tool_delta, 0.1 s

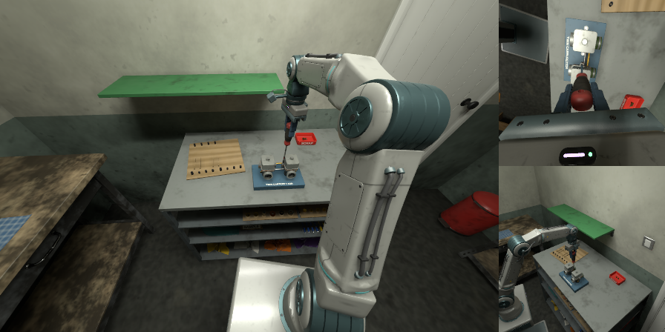R 159 380 561, 1 100 0, -26 0 97, 31. Camera 672, 0 72 69, 100 0 0

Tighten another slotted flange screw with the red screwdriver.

R499501502501500558492
